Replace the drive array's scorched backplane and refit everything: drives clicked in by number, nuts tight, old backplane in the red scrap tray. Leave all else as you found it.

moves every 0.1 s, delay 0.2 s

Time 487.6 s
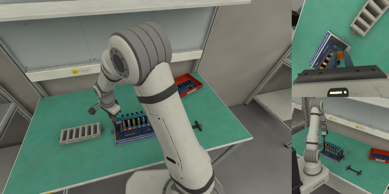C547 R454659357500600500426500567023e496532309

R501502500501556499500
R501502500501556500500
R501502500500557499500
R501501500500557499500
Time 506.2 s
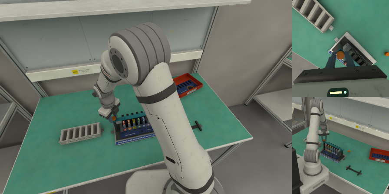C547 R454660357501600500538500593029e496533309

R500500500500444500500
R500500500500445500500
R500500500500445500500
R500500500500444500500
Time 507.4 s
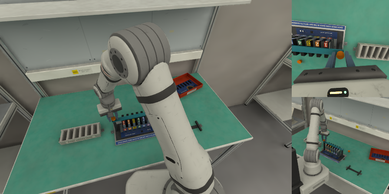C547 R454660357501600500412501453029e496533309

R500500500
hold
R500500500500504500500
R500500500500524500500
R500500500500544500500
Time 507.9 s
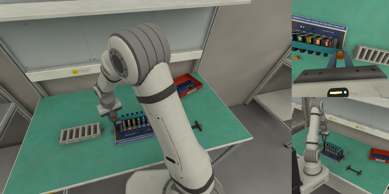C547 R454660357501600500414501449023e496533309

R500500500501554500500
R500500500501556500500
R500500500501555500500
R500500500501555500500
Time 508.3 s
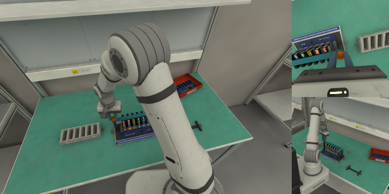C547 R454660357501600500400501502023e496533309

R500500500501556500500
R501500500501556499500
R501500500501555499500
R501500500501555499500
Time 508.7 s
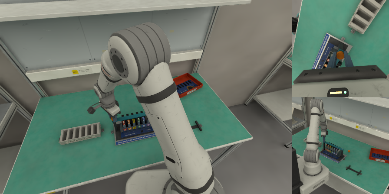C547 R454660357500600500434501575023e496533310

R501500500501556499500
R501500500501556499500
R501500500501555499500
R501500500501555499500
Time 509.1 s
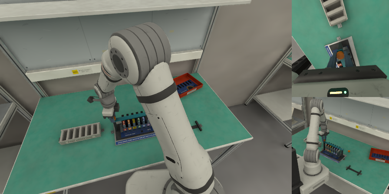C547 R454660357500600499512501599023e496533310

R501500500501556498500
R501500500500556498500
R501500499500556498500
R501500499500555498500
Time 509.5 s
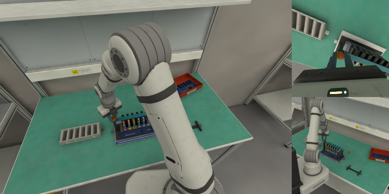C547 R454660357500600500582500558023e496533310

R501500499500555498500
R500500499500556498500
R500500499500556499500
R500500499499556499500
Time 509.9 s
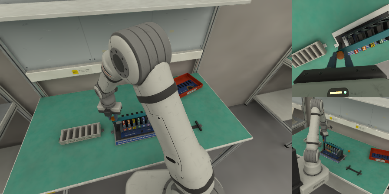C547 R454660357499600501598501478023e497532309

R500500499499556499500
R500501499499556499500
R500501500499557499500
R500501500499558500500
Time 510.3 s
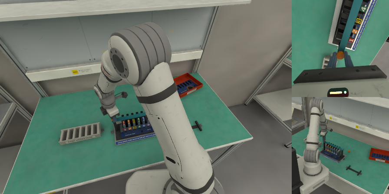C547 R454660357500600501550501413023e496533309

R500501500499558500500
R500501500500555500500
R500501500500536500500
R500501500500516500500
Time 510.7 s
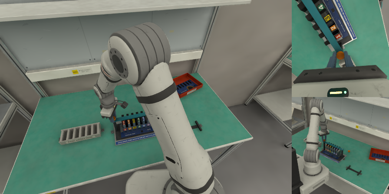C547 R454660357501600500471500404023e496533310

hold
hold
R500501500500502500510
R500501500500502500506
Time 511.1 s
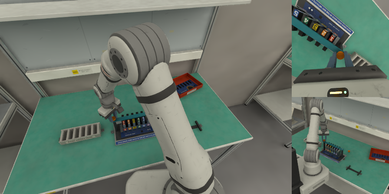C547 R454660357501600500444501417023e496533310

hold
hold
R500499500
hold
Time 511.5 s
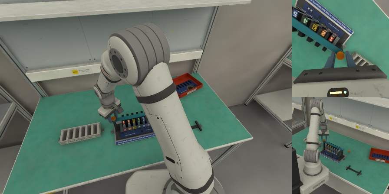C547 R454661357501600500443501418030e496533310

R500499500500496500500
R500500500500478500500
R500500500500459500500
R500500500500449500500
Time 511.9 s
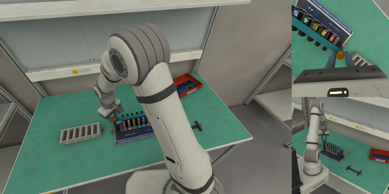C547 R454660357501600500448501415029e496533310

R500499500500447500500
R500500500499447500500
R500500500499447500500
R500500500500448500500
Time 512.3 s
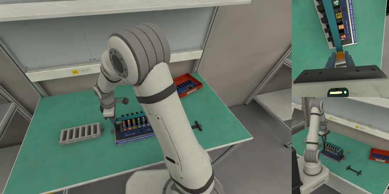C547 R454660357501600501520500402029e496533309

R500500500500448500500
R500500500500447500500
R500500500499447500500
R500499500499447500500
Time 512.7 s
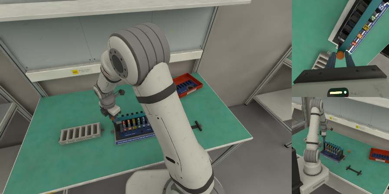C547 R454660357501600501589500454029e496533310

R500499500500447500500
R500500500500447500500
R500500499500451500500
R500500500500470500500
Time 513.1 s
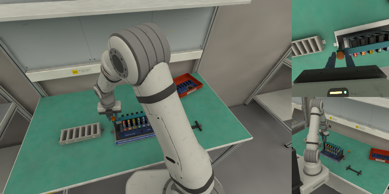C547 R454660357501600500597499522029e496533310

R500500500500489500500
hold
R500500500500500500471
hold
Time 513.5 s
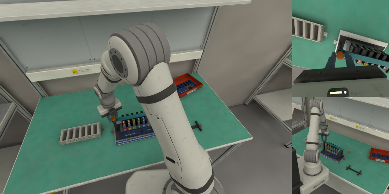C547 R454660357501600500583499557029e496533310

hold
hold
R500500500500504500500
R500500500500522500500
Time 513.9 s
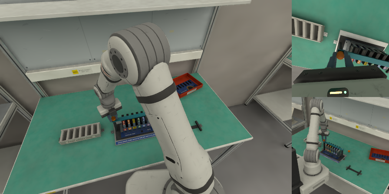C547 R454660357501600500583499556023e496533310

R500500500500543500500
R500500500500553500500
R500500499500556500500
R500500499500556500500
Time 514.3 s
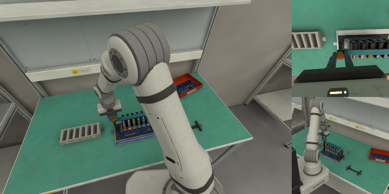C547 R454660357501600500599499511024e496533310

R500500500500556500500
R500500500501557500500
R501500500501557500500
R500500500500556500500
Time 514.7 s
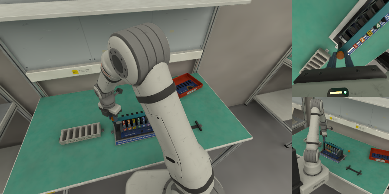C547 R454660357501600500583499445024e496533310

R501500500500556500500
R501500500500557500500
R500500500500557500500
R500500500500556500500
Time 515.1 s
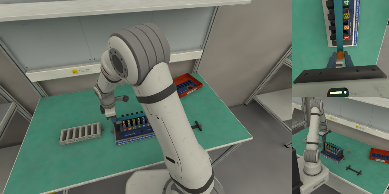C547 R454661357501600500519500402024e496533310

R500500500500553500500
R500500500500535500500
hold
hold
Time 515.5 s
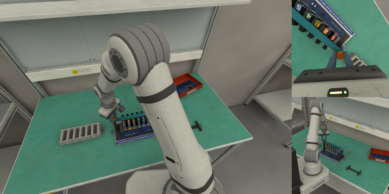C547 R454661357501600500448500414023e496533310

hold
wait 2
R500500499
hold
hold
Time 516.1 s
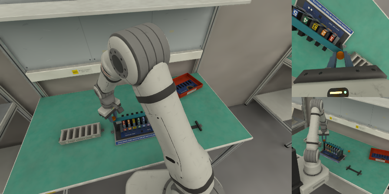C547 R454661357501600500444500417023e496533310

R500500499500502500511
hold
hold
hold
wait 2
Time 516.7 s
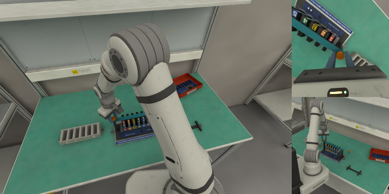C547 R454661357501600500443500418033e496533310

R500493500
R501482500
R504471503500493500500
R510462509500482500500
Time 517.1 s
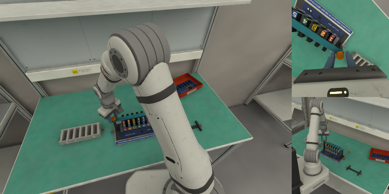C547 R454660357501600500442500418034e496532309

R517467515500470500500
R523484521500460500500
R525499525500454500500
R526506526500452500500
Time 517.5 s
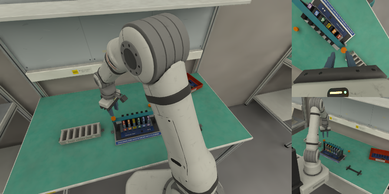C547 R458646361501600500465500406034e503527305

R527507525500451500500
R527506525500451500500
R526506525500452500500
R526506525500452500500
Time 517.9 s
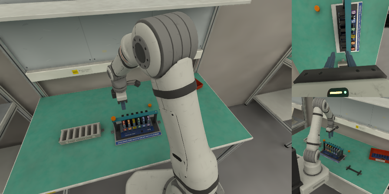C547 R470647371500600500534500406034e508528310

R527505525500451500500
R527506525500451500500
R527506525500451500500
R527506525501451500500
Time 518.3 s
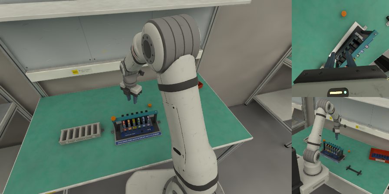C547 R481649382500600499588500453034e512531317

R527506525501452500500
R526506525500452500500
R526507525500451500500
R526510524501451500500
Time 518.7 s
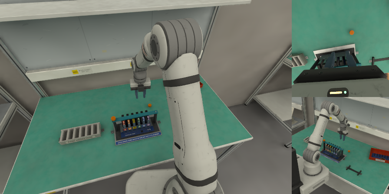C547 R493652393500600499597500523034e516535324

R523521522501458500500
R518536517500468500500
R511548511500480500500
R504552504501491500500
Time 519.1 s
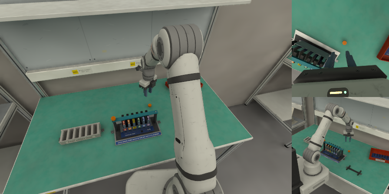C547 R504658404500600499560501580034e520541333

R500546500
R500536500
R500523500
R500510500
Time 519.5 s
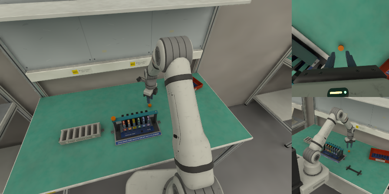C547 R507679406500600499544501590034e520552343

hold
hold
hold
hold
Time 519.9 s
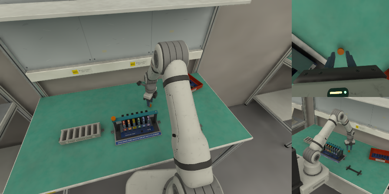C547 R507685406500600500544500590034e519556346

R500505500500500499500
R500511500
R500515500
R500515500
R500509500
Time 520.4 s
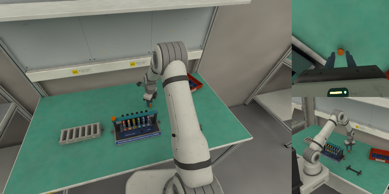C547 R507687406501600500544500590034e519558347

R500503500
hold
R500499500500500500466
hold
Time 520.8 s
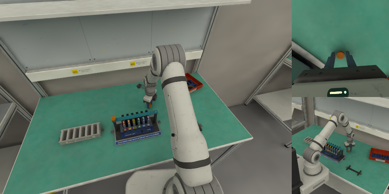C547 R507691406501600500544500590034e518560349

hold
hold
hold
hold
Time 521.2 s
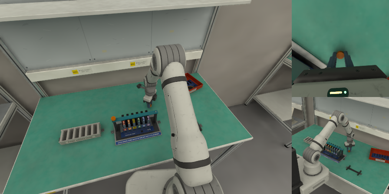C547 R507691407501600499544500590023e518560349

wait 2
R500489499500499500500
R501477498500497500500
R501465493500490500500
R502458488500482500500
R504461481500470500500
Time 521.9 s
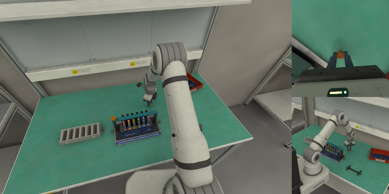C547 R507687406501600500542500591023e519557346

R505468475499460500500
R506475473499456500500
R506478473499455500500
R506480473499454500500
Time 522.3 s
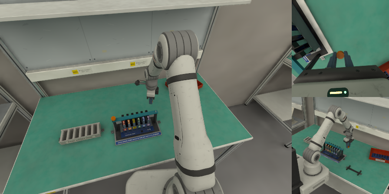C547 R509670399501600500501500600023e521544336

R506480472500454500500
R506479472500454500500
R506479472499455500500
R505480474499456500500
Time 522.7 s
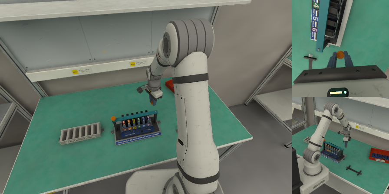C547 R511661387501600500437501578023e523534324

R505482476499458500500
R504485480499467500500
R503490486500478500500
R501495494500488500500
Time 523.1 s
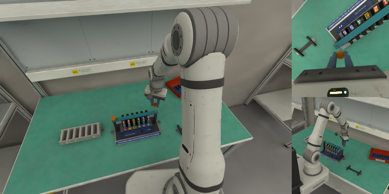C547 R514652374501600500401501517023e526525310

hold
hold
hold
R501514499500500501500
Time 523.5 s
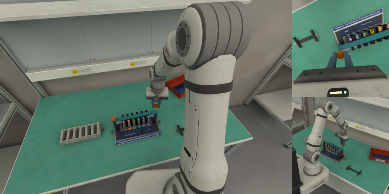C547 R514650372501600500400501502023e526524308

R502526499501499501500
R501520500
hold
R500499499
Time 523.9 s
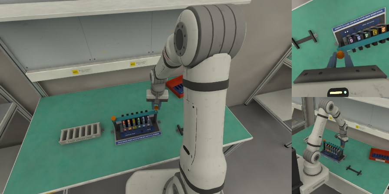C547 R514656371500600500400500501023e526526312

hold
hold
hold
R500499500499499500500
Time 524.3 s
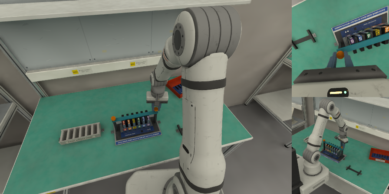C547 R515657371500600500400500501023e526526313

R500500501
R500505501
R500508500
R500506500
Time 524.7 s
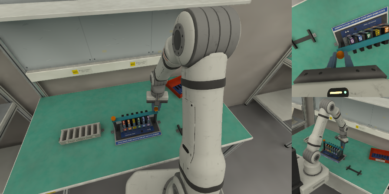C547 R515657372500600499400500500023e526526313

hold
hold
R500502500500523499500
R500502500500546499500
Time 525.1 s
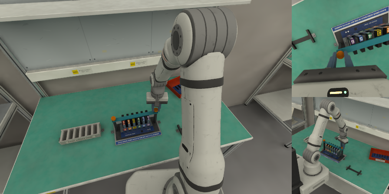C547 R514659372500600499400500500023e525527315

R500502500500555499500
R500502500500556499500
R500502500500556499500
R500502500500556499500
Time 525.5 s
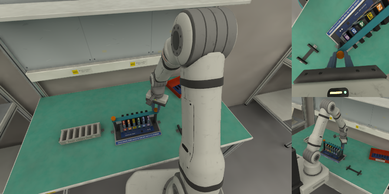C547 R514659372500600500414500551023e525527315

R500502500500556499500
R500502500500556499500
R500502500500557499500
R500502500500557499500
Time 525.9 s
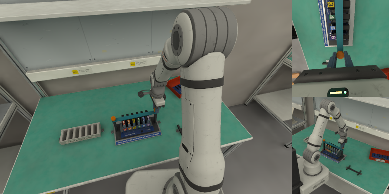C547 R514659372500600500480500598023e525527315

R500502500499556499500
R500502500499556499500
R500501500499556499500
R500501500499556499500
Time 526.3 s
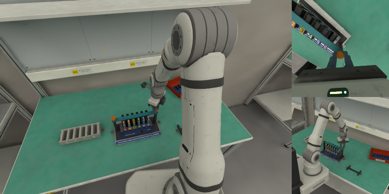C547 R514659372500600500559500580023e525527315

R500501500499556499500
R500500500499556499500
R500500500499556499500
R500500500499556499500
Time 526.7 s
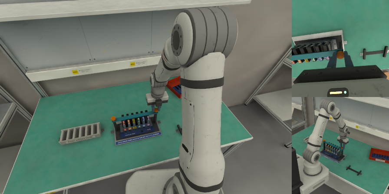C547 R514659372500600500600500510023e525527315

R500499500499556499500
R500499500499556499500
R500499500499556499500
R500498500500555499500
